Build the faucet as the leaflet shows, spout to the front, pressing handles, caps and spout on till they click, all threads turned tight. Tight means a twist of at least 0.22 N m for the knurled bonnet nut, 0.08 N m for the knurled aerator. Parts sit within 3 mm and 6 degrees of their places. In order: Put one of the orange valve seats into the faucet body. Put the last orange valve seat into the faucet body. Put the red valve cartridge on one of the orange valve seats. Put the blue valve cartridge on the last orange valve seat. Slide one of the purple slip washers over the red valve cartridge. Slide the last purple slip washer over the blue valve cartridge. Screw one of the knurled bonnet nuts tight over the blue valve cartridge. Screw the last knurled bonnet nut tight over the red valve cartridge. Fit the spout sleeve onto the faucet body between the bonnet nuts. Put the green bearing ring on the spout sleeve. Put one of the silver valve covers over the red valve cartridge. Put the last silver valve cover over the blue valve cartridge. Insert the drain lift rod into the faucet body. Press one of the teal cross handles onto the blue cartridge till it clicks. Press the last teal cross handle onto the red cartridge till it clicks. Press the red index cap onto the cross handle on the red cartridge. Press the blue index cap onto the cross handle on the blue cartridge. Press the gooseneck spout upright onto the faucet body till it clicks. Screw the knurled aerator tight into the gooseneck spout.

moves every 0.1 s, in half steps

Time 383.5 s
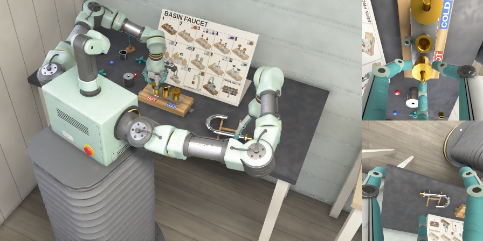C545 R579772517500600500420500561142t500418647i571541647m429541647e564733451 L484816630499600500522500402043t500529645i526485646m475486646e418733639

L497498499500356500500t500502501i502499501m498499501
L497498499502358499500t500502501
L496498498500358500500e498516504
L497498499500358500500t500501500m499499500
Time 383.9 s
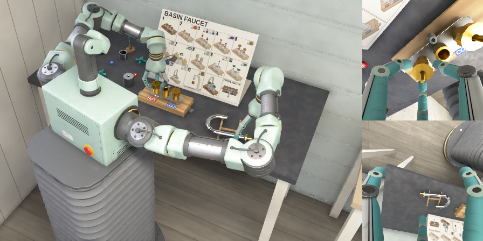C545 R579772517500600500420500561142t500418647i571541647m429541647e564733451 L483816630499600500587500451046t500531646i527484647m473485647e417736640

L497498499500356500500t500501500
L497500499500356500500
L497498499502358499500
L497496499500358500500
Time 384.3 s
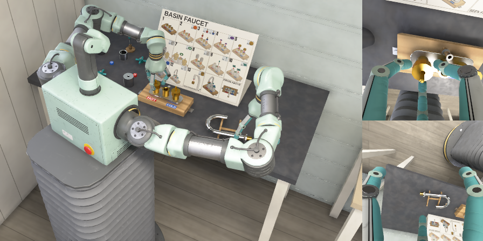C545 R579772517500600500420500561142t500418647i571541647m429541647e564733451 L484816630500600500594500533047t500532646i527484647m473484647e416739641

L497498499500358500500
L496498500500356500500
L496498500500356500500
L497496499500358500500
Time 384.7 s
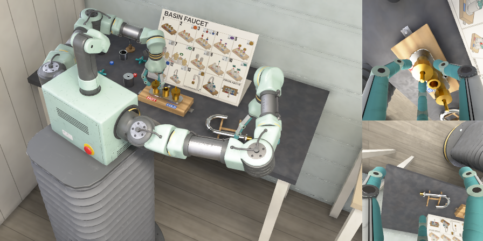C545 R579772517500600500420500561142t500418647i571541647m429541647e564733451 L483816631500600500538500593048t500532646i527484647m473484647e415744641

L496498498500358500500
L497498499500358500500
L496498498500358500500
L497498499500358500500
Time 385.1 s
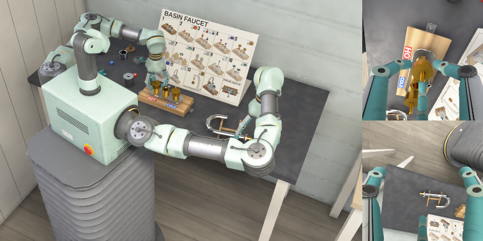C545 R579772517500600500420500561142t500418647i571541647m429541647e564733451 L483816630500600500456500590048t500532646i527484647m473484647e414749641

L497498499500356500500
L497498499500356500500
L497498499500356500500
L497498499500358500500
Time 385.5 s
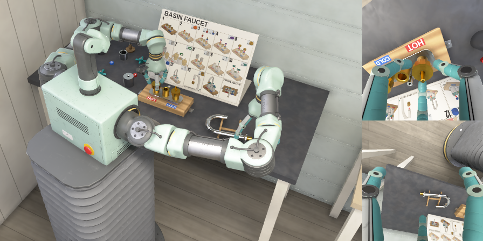C545 R579772517500600500420500561142t500418647i571541647m429541647e564733451 L483816630500600500404500527048t500532646i527484647m473484647e414754641

L497498499500382500500t500495500i495503500m504503500
L497498499500422500500
L497498499500462500500m504503500
L497498499500486500500t500499500i498501499m501501499
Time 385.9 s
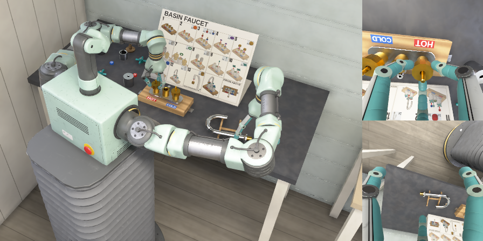C545 R579772517500600500420500561142t500418647i571541647m429541647e564733451 L483816630500600500402500482040t500527646i524487647m476486647e414758641

Lt500496498i493504497m507504497
Lt500491496i487507494m512507494
Lt500489496i484508493m515509494
Lt500489496i483508492m515509493
L497496499500508500500t500487495i480510491m518510492
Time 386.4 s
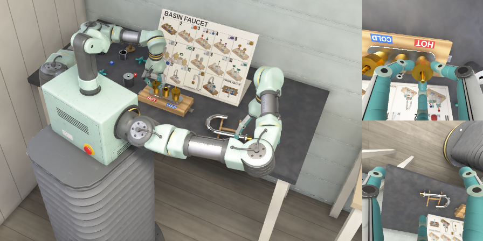C545 R579772517500600500420500561142t500418647i571541647m429541647e564733451 L483816630499600500402499482036t500525645i523488646m477487646e414758641

L497496499500546500500t500489496i482509492m516509493
L497496499500592500500t500491497i485507494m514508494
L497496499499626498500
L496496500499638498500
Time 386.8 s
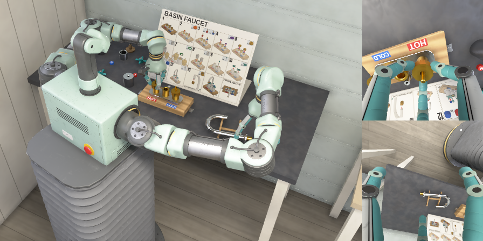C545 R579772517500600500420500561142t500418647i571541647m429541647e564733451 L483816630499600500406500533036t500525646i523488646m477488646e414755641

L498496501499642498500
L498496501500642500500
L497496499500642500500
L497496499500642500500t500490496i485508493m516507493
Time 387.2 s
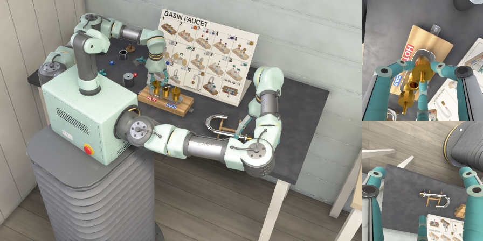C545 R579772517500600500420500561142t500418647i571541647m429541647e564733451 L483816630499600500462500592036t500525646i522487646m477488646e414749641

L497496499499642498500t500491497i486508494m515506494
L497496499499644498500t500490496i485509493m516507493
L497496499499644498500t500491497i486508494m515506494
L497496499500644500500
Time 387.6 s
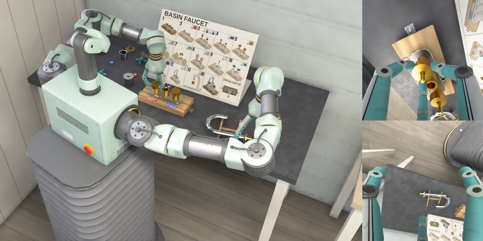C545 R579772517500600500420500561142t500418647i571541647m429541647e564733451 L483816631500600500544500590036t500525646i523488646m477487646e415745641

L497496499500642500500t500489496i483508493m517507493
L496496498500642500500t500491496i486507494m515506494
L496496498500642500500
L496496498500644500500
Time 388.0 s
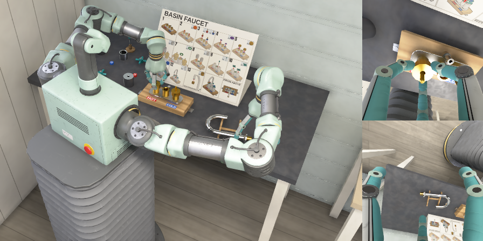C545 R579772517500600500420500561142t500418647i571541647m429541647e564733451 L484816631499600500596501528036t500526645i523488646m477487646e416740641

L496496498499644498500
L496496498499644498500t500490496i484508493m516506493
L496496498500642500500i485507494m515506494
L496496498500642500500t500489496i483508492m517507493
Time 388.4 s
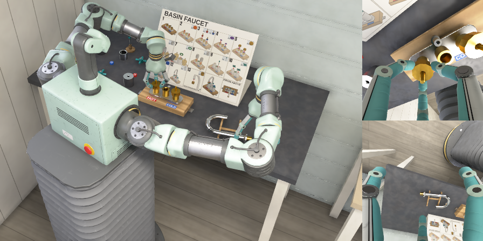C545 R579772517500600500420500561142t500418647i571541647m429541647e564733451 L484816630500600500585500447036t500526645i523488646m477487646e416736640

L496496498500642500500t500487495i481509491m519508491
L496496498500644500500t500485494i479511489m521510490
L496496500500644500500t500486494
L496496500500644500500
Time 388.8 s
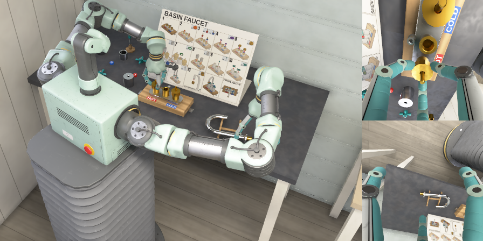C545 R579772517500600500420500561142t500418647i571541647m429541647e564733451 L484817630500600500516500401035t500525645i523488646m477487646e418733639

L496496500500642500500t500488495i480509491m519509491
L496496500500642500500t500486495i478510490m521510490
L496496500500642500500i478510489
L496496500500636500500t500490496i483508493m516508493
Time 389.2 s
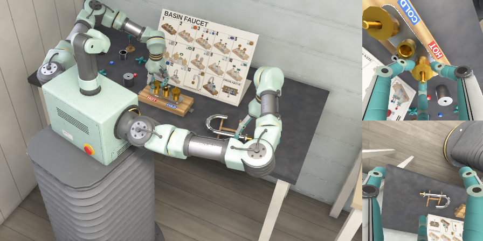C545 R579772517500600500420500561142t500418647i571541647m429541647e564733451 L483817630499600500437499422035t500525646i523488646m477487646e419731639

L496496500499600498500t500497498i494503498m506503498
L498496501499552498500t500501500i501500500m499500500
L498496501500476500500t500502500i502499500m498499500
L497496499500414500500t500503500i503499500m498498500
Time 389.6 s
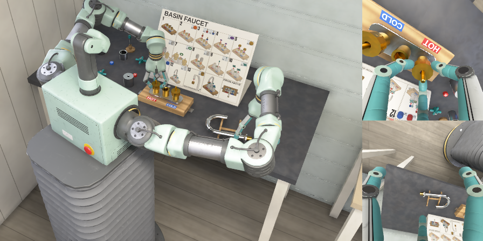C545 R579772517500600500420500561142t500418647i571541647m429541647e564733451 L483816630500600500422499437040t500527646i525487647m476486646e419730638

L497496499500374500500m498498500
L497498499500358500500
L497498499500354500500t500501500i501498500
L497498499500354500500t500501500
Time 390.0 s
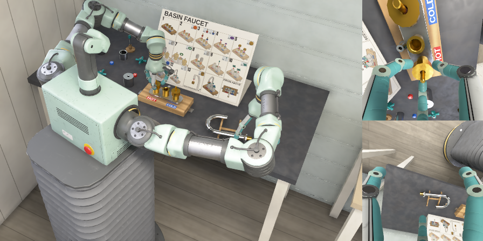C545 R579772517500600500420500561142t500418647i571541647m429541647e564733451 L484816630500600500493500400044t500529646i527486647m474485646e418732639

L497498499500354500500t500502501i501498500m499499500
L496498498500354500500t500502501
L496498500500352500500
L495498499500352500500t500501500m499500500
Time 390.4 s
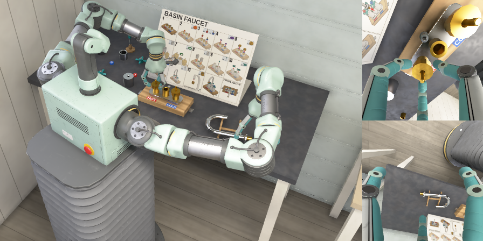C545 R579772517500600500420500561142t500418647i571541647m429541647e564733451 L483816630500600499572500430047t500531647i528485647m473484646e417735640

L497498499500354500500
L497498499500354500500
L497498499500354500500
L497498499501354502500
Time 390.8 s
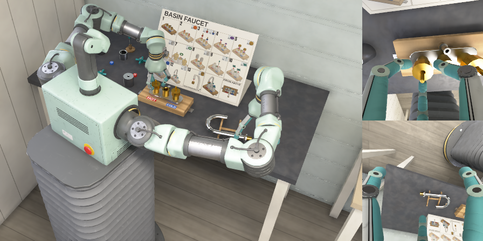C545 R579772517500600500420500561142t500418647i571541647m429541647e564733451 L484816631500600500600500509047t500532646i528484647m472484646e416738641

L497498499501354502500
L497498499500354500500
L497498499500352500500
L497498499500352500500
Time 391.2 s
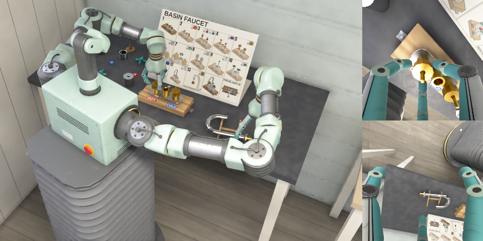C545 R579772517500600500420500561142t500418647i571541647m429541647e564733451 L483816630500600500558501582048t500532646i528484647m472484646e415743641

L497496499500354500500e498520501
L497498499500362500500t500496500i496502500m503502500
L497498499500398500500i495502500m504502500
L496498498500440500500t500496500
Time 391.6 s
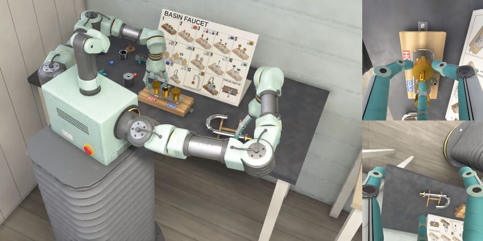C545 R579772517500600500420500561142t500418647i571541647m429541647e564733451 L484816630500600499488501599041t500528646i524486647m475486646e414746641

Lt500496500i496502500m504502500
Lt500498499i496502498m503502499
L497498499500498500500t500492497i489507495m511506496
Lt500487494i482510491m517510491
Lt500486494i482510491m518511491
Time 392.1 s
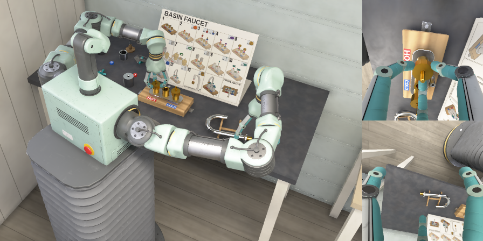C545 R579772517500600500420500561142t500418647i571541647m429541647e564733451 L483816630500600500482500598035t500526646i522488646m477487646e414747641

Li482510491
L497496499500522500500t500486494i481510491m518510491
L497496499500560500500
L497496499502596499500i481511491m519510491
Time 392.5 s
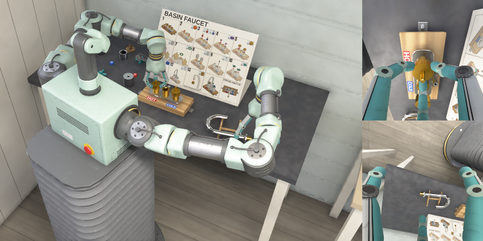C545 R579772517500600500420500561142t500418647i571541647m429541647e564733451 L483816630499600500501500600035t500525645i521487646m477488646e415746641

L497496499501614497500t500485494m520510490
L497496499499620498500i481512490
L497496499500622500500
L497496499500622500500
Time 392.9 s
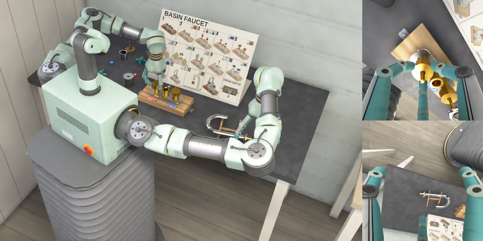C545 R579772517500600500420500561142t500418647i571541647m429541647e564733451 L483816630499600500566501576035t500525645i521487646m477488646e415742641

L497496499500622500500
L497496499499622498500
L497496499499622498500
L496496498499622498500
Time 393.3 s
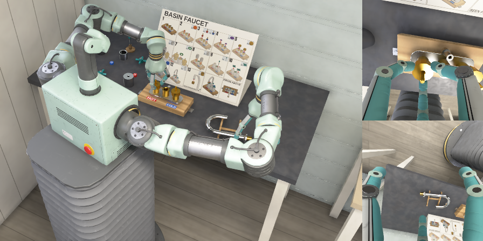C545 R579772517500600500420500561142t500418647i571541647m429541647e564733451 L483816631500600500599501514035t500525645i521487646m477488646e416739641

L496496498500622500500m521509490
L496496498500622500500
L496496498500622500500
L496496498499622498500
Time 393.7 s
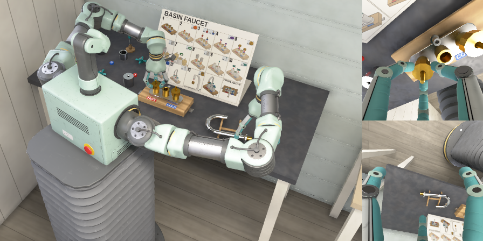C545 R579772517500600500420500561142t500418647i571541647m429541647e564733451 L484816631499600500584501445034t500525645i520486646m476489646e417736640

L496496498499624498500i483514490m522507490
L496496498500624500500
L497496499500624500500i485518490m524504490
L496496498500610500500
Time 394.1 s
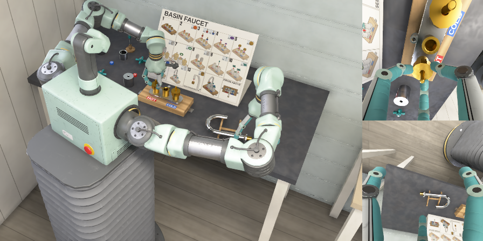C545 R579772517500600500420500561142t500418647i571541647m429541647e564733451 L484816630500600500527500404034t500525645i516481645m477491645e417733639

L497498499500584500500i489524490m523502490
L497498499500490500500
Li492529490m522499492
hold
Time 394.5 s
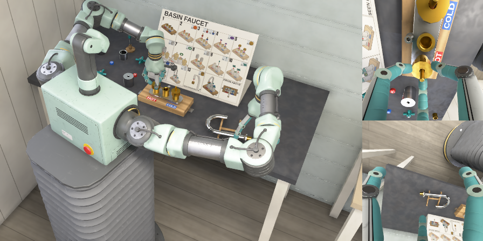C545 R578772517500600500420500560142t500418647i571541647m429541647e564733451 L483816630499600499523500403033t500526646i520482646m482489644e417733639

Li489528489m517501493
Lm514502494
hold
L503498498501508497500
L503498498501516497500
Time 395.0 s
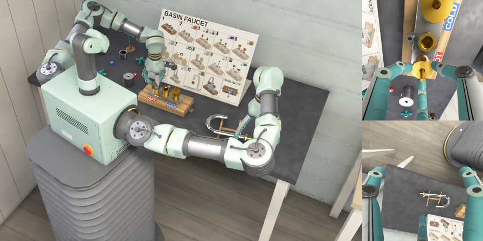C545 R579772517500600500420500561142t500418647i571541647m429541647e564733451 L483816630500600500524500403034t500527646i520483646m483488644e417733639

L503498498501522497500
L505498497502522499500i488528488m513502495
L505498497502518499500
hold
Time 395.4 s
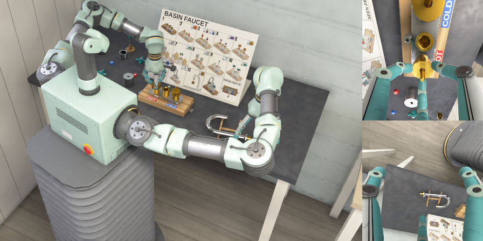C545 R579772517500600500420500561142t500418647i571541647m429541647e564733451 L483816631500600500513500401033t500527646i519482646m482489644e417732639

L499498498500496500500
hold
hold
hold
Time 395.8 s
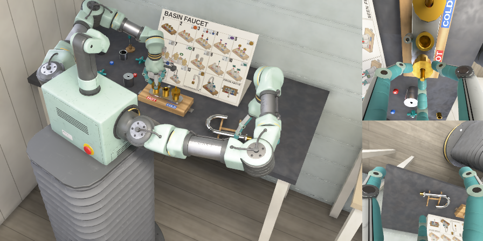C545 R579772517500600500420500561142t500418647i571541647m429541647e564733451 L482816631500600500515500401033t500527646i519483646m483489644e417732639

Lt500482493m512501496
L497498499500500500500
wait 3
L497498499
hold
hold
Lt500482492m510500497
Lt500487495i487516493m507500498
L499498498t500496499i497505499m502500500
L500498496t500501500i501500500m499500500
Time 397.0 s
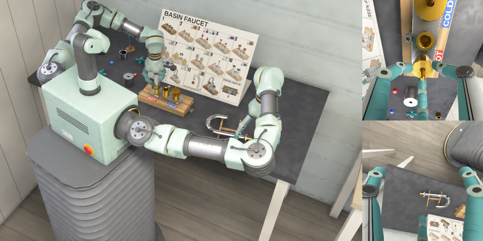C545 R579772517500600500420500561142t500418647i571541647m429541647e564733451 L482816631500600500516500401034t500528646i519482646m483489645e417732639

Lt500502500i503500500m498499500
Lt500503500i504500500m498498500
Lt500503500
Lt500501500
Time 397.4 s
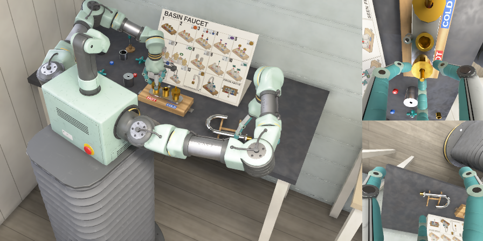C545 R579772517500600500420500561142t500418647i571541647m429541647e564733451 L483816631500600500515500401041t500531647i523481646m480487645e417732639

Li501501500
hold
hold
L496458500t500504500i504499500m494497500
L490426503i507500500m492496501
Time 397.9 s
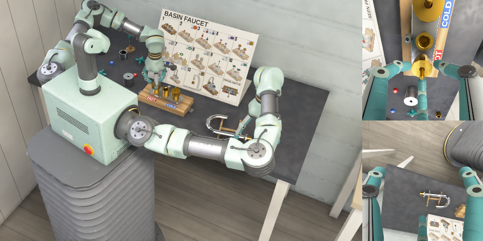C545 R579772517500600500420500561142t500418647i571541647m429541647e564733451 L483813631500600500515500401046t500533647i526481646m477486645e417732639

L451426515t500504500m491496501
L405456528499500498500i504501500
L365482543
L348492550
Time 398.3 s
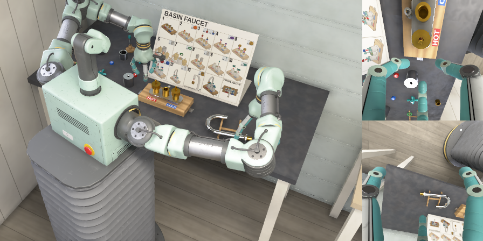C545 R579772517500600500420500561142t500418647i571541647m429541647e564733451 L467806636501600500515500401055t500536647i531482646m470483646e402725640

L344494551500500500500
L343494549m499499500
L345494548
L351494547
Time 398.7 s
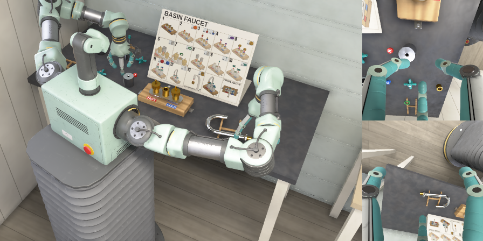C545 R579772517500600500420500561142t500418647i571541647m429541647e564733451 L441805645501600500515500401056t500536647i531482646m469482646e376726639

L375496540
L403496529e416526476
L443498518
hold
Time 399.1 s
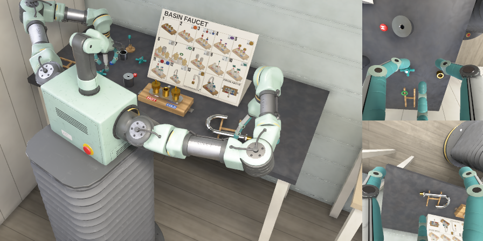C545 R578772517500600500420500561142t500418647i571541647m429541647e564733451 L425805650501600500515499401056t500536647i531482646m469482646e358730634

hold
L499496498
hold
hold
hold
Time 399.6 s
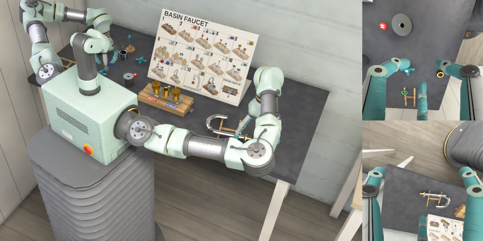C545 R579772517500600500420500561142t500418647i571541647m429541647e564733451 L425805650500600500515500401056t500536647i531482646m469482646e357730634

B500500499
B502501491
B505502476
B508502458
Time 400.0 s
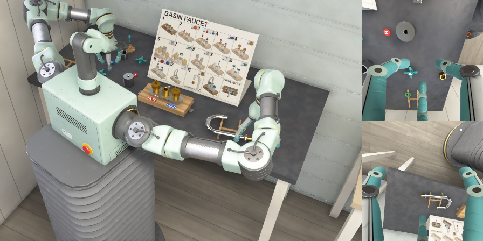C545 R579772512500600500423500564142t500418647i571541647m429541647e562733448 L432804651500600500511500401056t500536647i531482646m469482646e362730637

B511503445
B513504436
B514504432
B514504433
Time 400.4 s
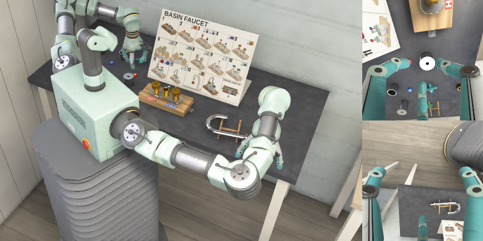C545 R579772489500600500437500578142t500418647i571541647m429541647e551733431 L461805654500600500491500400056t500536647i531482646m469482646e388730653

B512504439
B510503450
B507502465
B503501482
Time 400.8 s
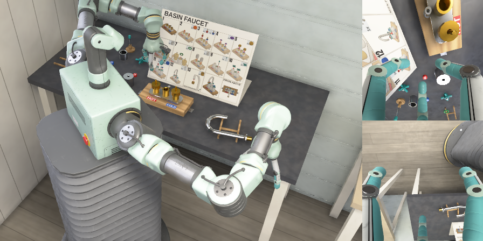C545 R576772473500600500448500585142t500418647i571541647m429541647e539733418 L481805653500600500478500402056t500536647i531482646m469482646e411730662

hold
hold
hold
hold
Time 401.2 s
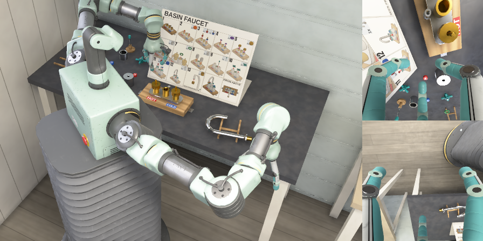C545 R576772473500600500448500585142t500418647i571541647m429541647e538733417 L481804652500600500478500402056t500536647i531482646m469482646e412730662

hold
hold
hold
hold
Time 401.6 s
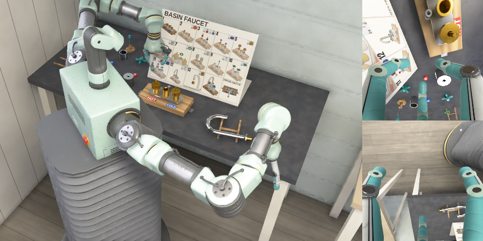C545 R576772473500600500448500585142t500418647i571541647m429541647e538733417 L481805652500600500478500402056t500536647i531482646m469482646e412730662

L467502513500494500500
L438506528500488500500
L404512545500482500500e402546495
L384516557500476500500e386554487
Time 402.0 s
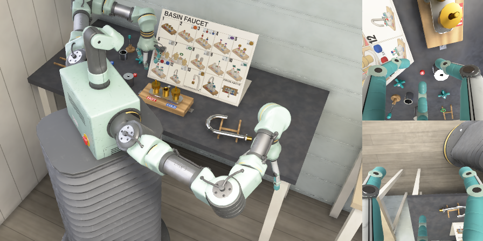C545 R576772473500600500448500585142t500418647i571541647m429541647e538733417 L471806657500600500485500401056t500536647i531482646m469482646e403733662

L376518571500474500500
L380518582500474500500
L392516596500474500500
L406516607502474501500
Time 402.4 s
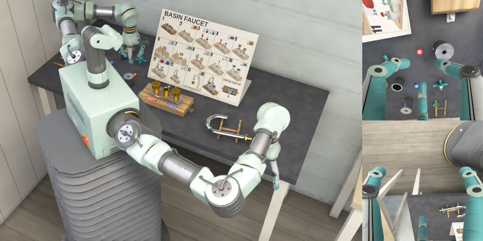C545 R576772473500600500448500585142t500418647i571541647m429541647e538733417 L451809672501600499501499400056t500536647i531482646m469482646e384743658

L421514621502474501500
L432514627502474501500
L438512632502474501500
L443512628502474501500
